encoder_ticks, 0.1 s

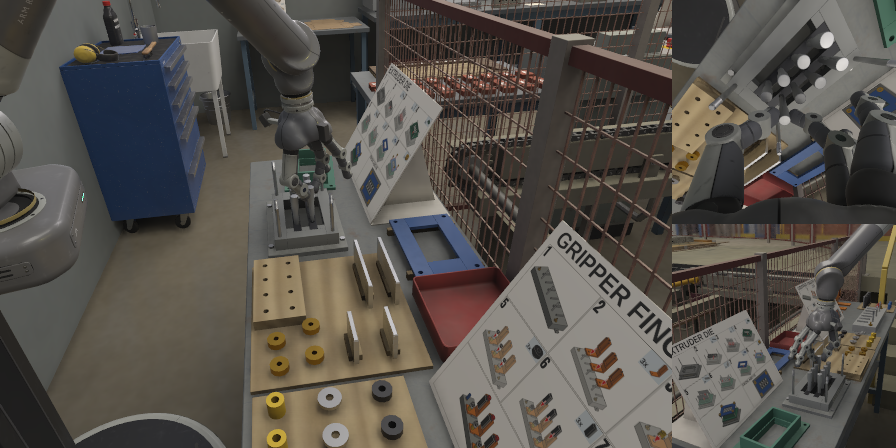R joints 21 34 37 109 -41 49 -13, 583 91 985, 7 4 -100, 84 53 7, 10, tips 0 -17 175, 30 95 176, 0 16 177, -30 95 176. Torso joints 816. Base. Camera 340 -745 1427, 29 80 -53, 93 -36 -4
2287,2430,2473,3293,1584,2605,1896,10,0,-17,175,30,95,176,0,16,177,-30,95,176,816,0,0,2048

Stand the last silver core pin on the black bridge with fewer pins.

2279,2442,2464,3295,1578,2589,1908,0,0,-6,171,30,95,176,0,-1,170,-30,95,176,816,0,0,2048
